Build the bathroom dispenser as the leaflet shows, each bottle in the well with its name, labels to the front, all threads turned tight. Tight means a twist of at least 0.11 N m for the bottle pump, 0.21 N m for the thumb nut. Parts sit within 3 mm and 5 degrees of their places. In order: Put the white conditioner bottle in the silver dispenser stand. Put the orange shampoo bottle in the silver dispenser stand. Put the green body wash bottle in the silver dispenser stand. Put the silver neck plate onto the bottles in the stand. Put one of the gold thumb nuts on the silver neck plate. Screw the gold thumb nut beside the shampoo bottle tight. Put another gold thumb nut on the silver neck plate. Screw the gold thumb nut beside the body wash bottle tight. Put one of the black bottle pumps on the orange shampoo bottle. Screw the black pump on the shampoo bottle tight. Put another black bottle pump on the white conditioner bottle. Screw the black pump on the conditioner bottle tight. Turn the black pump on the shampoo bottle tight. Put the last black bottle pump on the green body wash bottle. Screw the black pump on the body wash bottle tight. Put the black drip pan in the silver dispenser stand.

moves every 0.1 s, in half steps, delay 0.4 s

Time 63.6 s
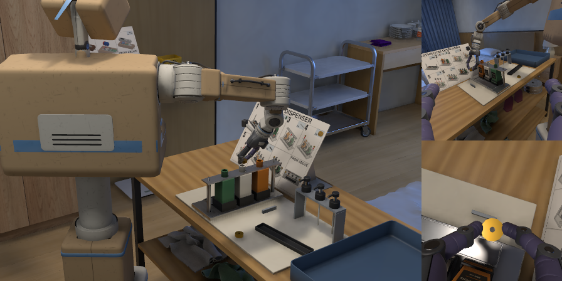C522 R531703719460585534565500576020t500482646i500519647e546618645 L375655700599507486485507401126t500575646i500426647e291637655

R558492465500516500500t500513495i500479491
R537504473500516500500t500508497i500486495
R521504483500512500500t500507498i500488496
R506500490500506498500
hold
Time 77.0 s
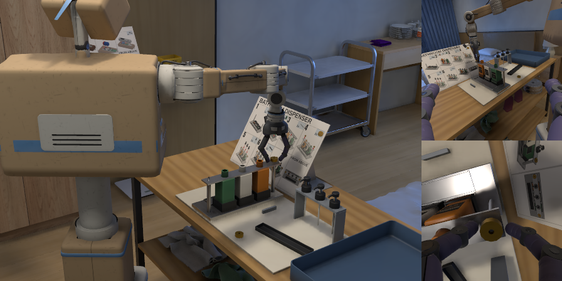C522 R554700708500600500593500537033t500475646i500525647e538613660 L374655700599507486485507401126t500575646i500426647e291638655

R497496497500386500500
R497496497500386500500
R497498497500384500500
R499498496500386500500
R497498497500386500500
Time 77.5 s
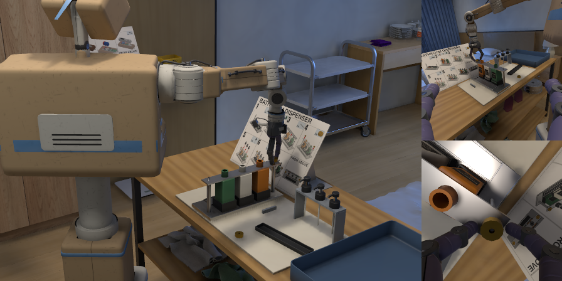C522 R554700708500600500521500598034t500475646i500525647e538610661 L374655700599507486485507401126t500575646i500426647e291637655

R497496497500386500500i500501500e495482507
R497496497500386500500
R497496495500386500500e495494505
R497496497502386500500
R501498496500386500500i500498500e495504507
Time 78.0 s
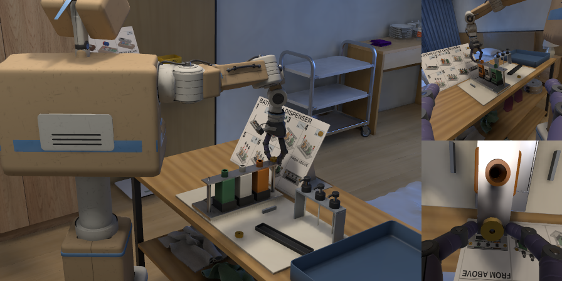C522 R554700708500600500427500568033t500475646i500525646e538607661 L375655700599507486485507401126t500575646i500426647e291638655

R499496496500386500500 Le503498505
R497496497500386500500e493504506
R498496498502386500500
R499500496500386500500e495512507
R499496496500388500500
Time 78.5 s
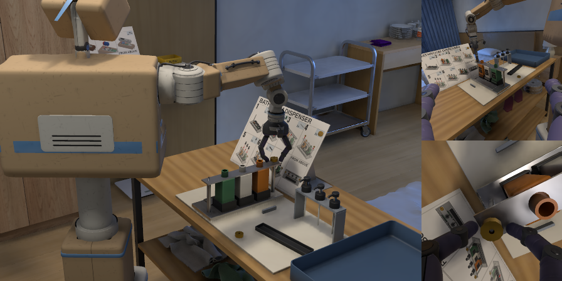C522 R554700708500600500404500473033t500475646i500525646e538605661 L374655700599507486485506401126t500575646i500426647e291638655

R499498496500386500500e494506508
R500496498502384500500i500501500
R497498497502384500500e498506502
R497496497502386500500
R499498496500388500500e494504508
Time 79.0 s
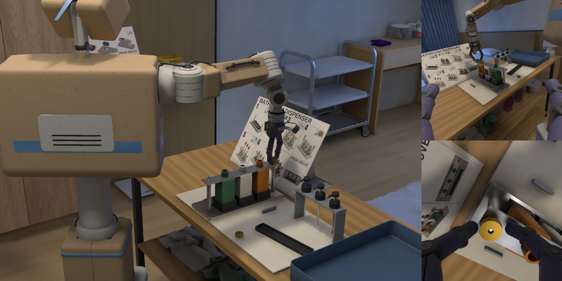C522 R554700708499600500473499404033t500475646i500525646e537605661 L374655700599507486485507401126t500575646i500426647e291638655

R500496498500386500500
R497498497500386500500e494502508
R497496497502390500500
R499496496502424500500
R499496496500466500500
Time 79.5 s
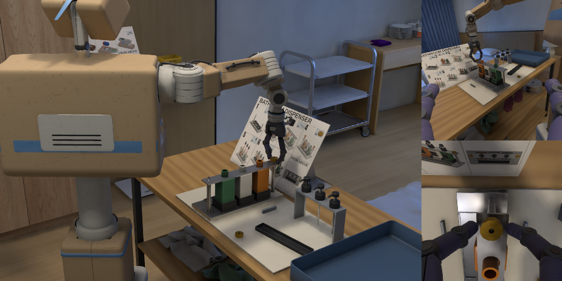C522 R554700708500600500569500428033t500475646i500525646e537605661 L375655700599507486485507401126t500575646i500426647e291638655

hold
hold
hold
hold
hold
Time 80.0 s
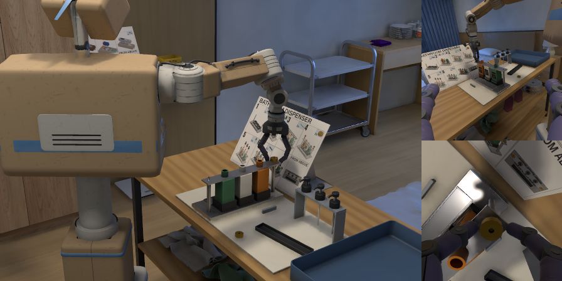C522 R554700708500600500597500475034t500475646i500526646e537604661 L374655700599507486485507401126t500575646i500426647e291638655

R499496496
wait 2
Rt500503500i500497500
Rt500504500i500495500
hold
Rt500504500i500501500
Rt500502500i500496499
Rt500505498i500490497
Rt500505498i500488497
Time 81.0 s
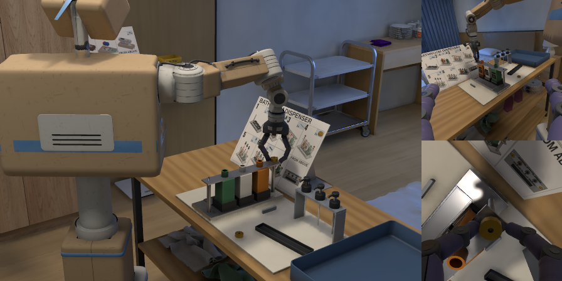C522 R554700708500600500597500474029t500479646i500524647e538604661 L374655700599507486485507401126t500575646i500426647e291638655

Rt500507497i500487496
R499496496500502500500t500508498i500490497
R499496496500536500500t500509498i500489497
R497496497500580500500t500510497i500488496
R498496498500608500500t500512496i500486495
R499496496500614498500t500513496i500484495
R499496496500614498500t500513495i500483494
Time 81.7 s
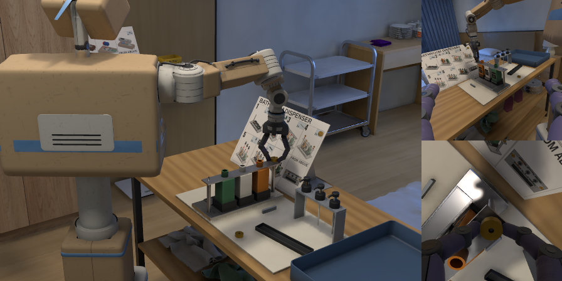C522 R554700708500600500596500472022t500480645i500518645e538605661 L374655700599507486485507401126t500575646i500426647e291638655

R499496496500616500500t500514495i500482493
R499496496500616500500t500515494i500481492
R499496496500614500500t500516494i500480492
R499496496500612498500i500479491
R501496496500614498500
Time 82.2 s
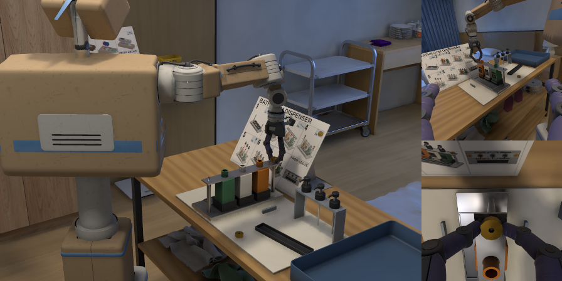C522 R554700708500600500532500405021t500481646i500518646e538608661 L374655700599507486485507401126t500575646i500426647e291638655

R499496496500614500500
R499496494500614500500e493504506
R499496494500612500500
R499496494500614500500e495498505
R499496494500614500500
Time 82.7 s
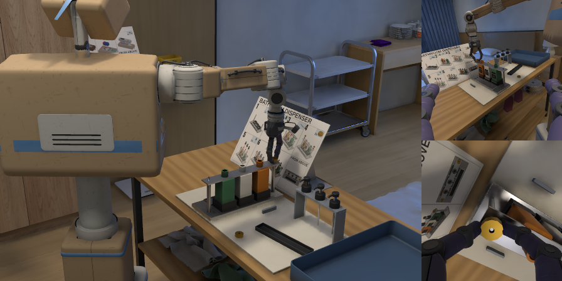C522 R554700708500600500435500424020t500482646i500518646e538612660 L374655700599507486485507401126t500575646i500426647e291638655

R499496494500614500500e495498507
R499496494500616500500
R499496494500614500500e495498507
R499496494500612500500
R497496495500612500500e495500507
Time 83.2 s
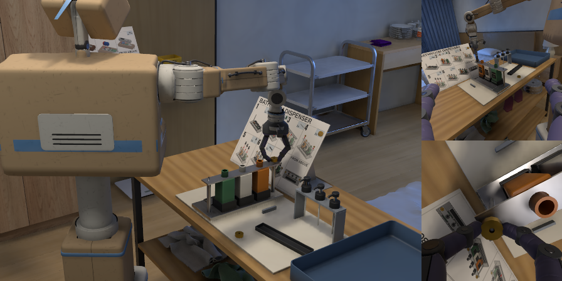C522 R554700708500600500401500516020t500482646i500518646e538612660 L374655700599507486485507401126t500575646i500426647e291637655

R497496495500612500500
R497496497500612500500e494496508
R497496497500614500500
R497496497500614500500e494498508
R497496497500616500500
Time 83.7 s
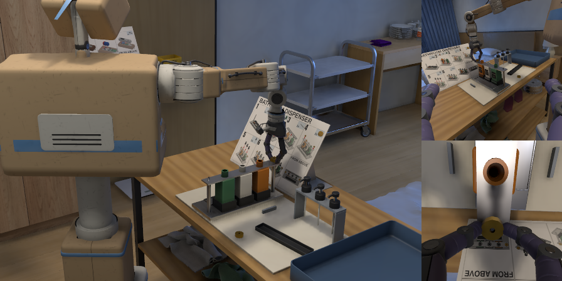C522 R554700708500600500463500593020t500482646i500519646e538612660 L374655700599507486485507401126t500575646i500426647e291638655

R497496497500614500500
R497496497500612500500e493502506
R497496497502610500500
R500496498502578500500
R499496496500536500500
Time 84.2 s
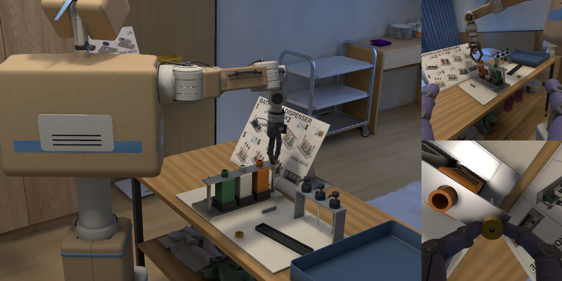C522 R554700708500600500552500585020t500482646i500518646e538611660 L374655700599507486485507401126t500575646i500426647e291638655

hold
hold
Rt500513494i500481492
Rt500506498i500492497
Rt500499500i500501500
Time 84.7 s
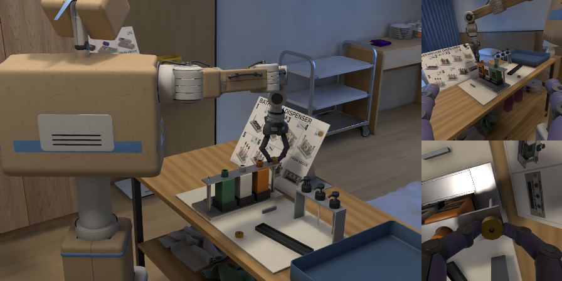C522 R554700708500600500596500527020t500482646i500518646e538612660 L374655700599507486485507401126t500575646i500426647e291638655

Rt500497500i500503500
Rt500496500i500505500
Rt500496500
R497496497
Rt500498500i500501500
hold
Ri500501500
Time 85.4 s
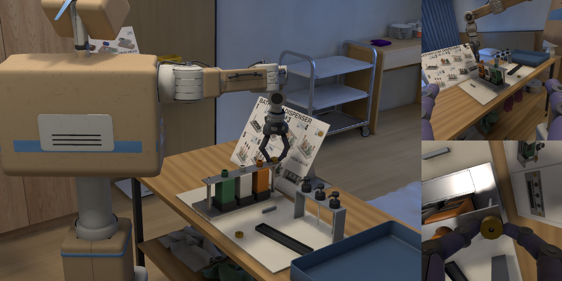C522 R554700708500600500596500527028t500477646i500522646e538612660 L374655700599507486485507401126t500575646i500426647e291638655

R497496497500498500500
R497496497500464500500
R497496497500420500500
R497496497502392500500
R498496498502386500500
R499496496500386500500
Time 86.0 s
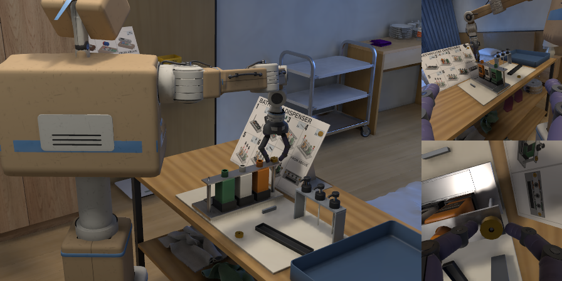C522 R554700708500600500594500535033t500475646i500524646e538612660 L375655700599507486485507401126t500575646i500426647e291638655

R497498497500384500500
R497496497500386500500
R497496497500388500500
R497496497500386500500e494482510
R499498496500386500500
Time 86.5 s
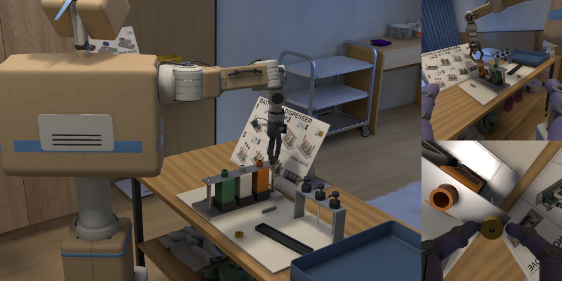C522 R554700708500600500520500598033t500475646i500525646e538610660 L374655700599507486485507401126t500575646i500426647e291638655

R499496496500386500500
R497496497500388500500
R498496498500386500500e494500508
R498496498500384500500 Le503498505
R499496496500386500500e493504506
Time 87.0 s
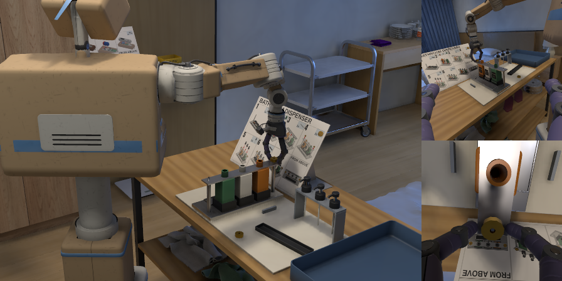C522 R554700708500600500427500568033t500475646i500525646e538606661 L374655700599507486485507401126t500575646i500426647e291638655

R497496497502386500500i500501501
R499500494500386500500e497508505
R498496498500386500500
R497496497500386500500e495508507
R499496496502388500500
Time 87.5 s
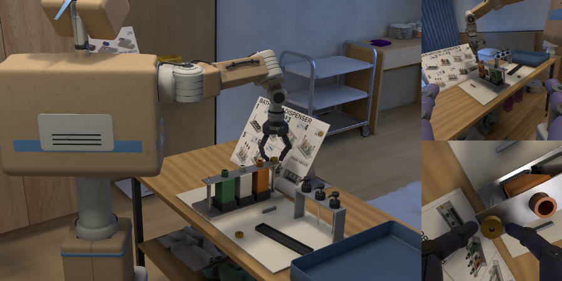C522 R554700707500600500404500472033t500475646i500525646e538605661 L374655700599507486485507401126t500575646i500426647e291638655

R499498496500386500500
R500496498500388500500e492502510
R497496497500386500500
R499498496502386500500e500506502
R499496496502386500500
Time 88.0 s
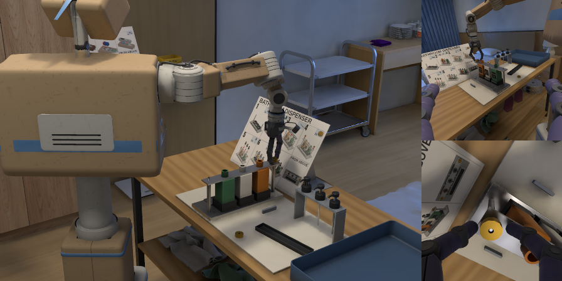C522 R554700708500600500473500404034t500475646i500525647e538605661 L374655700599507486485507401126t500575646i500426647e291638655

R499498496500388500500e494506508
R498496498500386500500
R497496497500388500500
R497496497500424500500
R497496497500466500500
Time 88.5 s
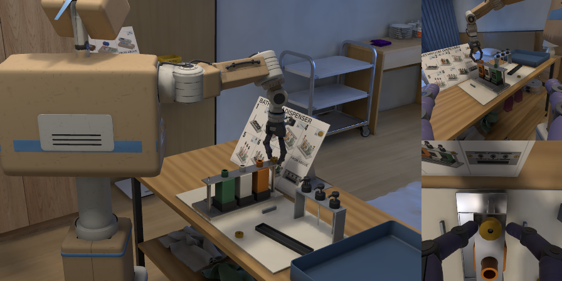C522 R554700708500600500568500427034t500475646i500525647e538605661 L375655700599507486485507401126t500575646i500426647e291638655

hold
hold
Rt500503500i500496500
Rt500505500i500494500
Ri500499500
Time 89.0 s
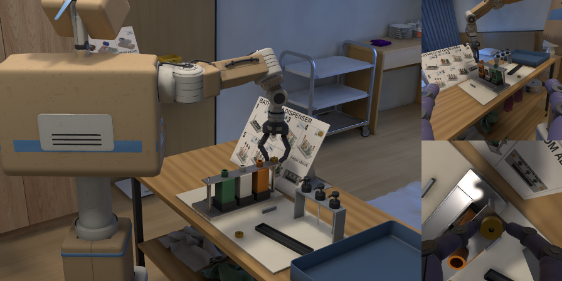C522 R554700708500600500597500475034t500475646i500525647e537604661 L374655700599507486485507401126t500575646i500426647e291638655

Rt500502500
Rt500503499i500492498
Rt500506498i500487496
Rt500507497i500486495
Rt500509497i500488496
R499496496502504500500t500510497i500488496
R499496496502536500500i500487496
